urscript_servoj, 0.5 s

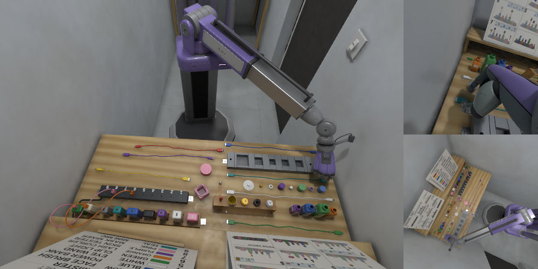R joints -38 79 267 -29 -47 82, 758 498 63, 11 35 -93, 93 -37 -3, 12, tips 15 23 122, 16 65 123, 6 36 86, -8 32 78, -18 32 70. Torso joints 692. Base. Camera 1033 -67 891, -55 3 -83, 9 100 -2
servoj([-0.6676, 1.3771, 0.267, -0.5088, -0.8205, 1.4276])
rq_move(222)
set_thumb([0.015, 0.023, 0.122])
set_index([0.016, 0.065, 0.123])
set_middle([0.006, 0.036, 0.086])
set_ring([-0.008, 0.032, 0.078])
set_little([-0.018, 0.032, 0.070])
set_torso([0.692])
set_base([0.000, 0.000, 0.0000])

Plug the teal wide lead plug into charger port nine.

servoj([-0.6708, 1.3459, 0.275, -0.5258, -0.7943, 1.4533])
rq_move(226)
set_thumb([0.015, 0.026, 0.122])
set_index([0.015, 0.069, 0.123])
set_middle([0.006, 0.036, 0.087])
set_ring([-0.008, 0.031, 0.078])
set_little([-0.018, 0.032, 0.071])
set_base([0.000, 0.000, -0.0001])
